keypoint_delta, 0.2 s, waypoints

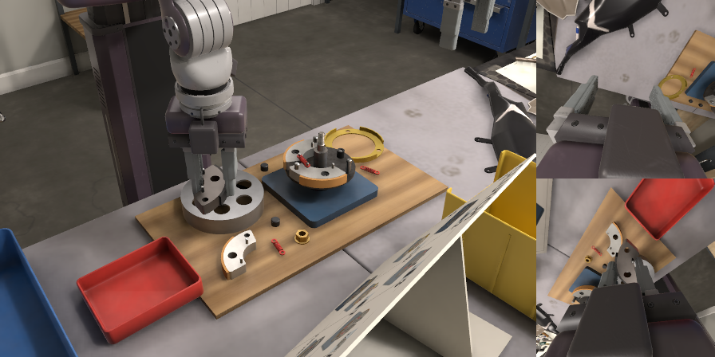R -81 462 604, 1 100 0, -100 1 4, 34. L 346 404 961, 1 100 0, -73 1 -68, 94. Base. Camera 596, -1 60 80, 100 2 0

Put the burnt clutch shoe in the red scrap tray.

R463525472465500497532500496 L500500500 B500500500
